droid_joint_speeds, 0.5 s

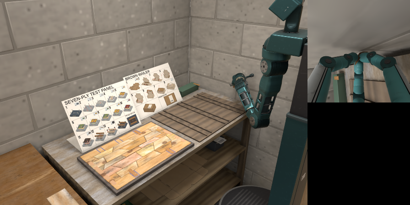R joints 32 2 119 -46 -32 -136, 467 -333 127, 54 -64 -54, -26 49 -83, 4, tips 0 -11 152, 9 5 152, -9 5 152. Torso joints 595. Base. Camera -466 1303 867, 67 -60 -44, -68 -74 -3

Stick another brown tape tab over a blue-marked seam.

[0.10, 0.12, -0.15, 0.26, -0.23, -0.28, 0.98, 0.000, 0.000, 0.000, -0.003, -0.001, -0.001, 0.000, 0.000, 0.000, 0.000, 0.000, 0.000, 0.003]
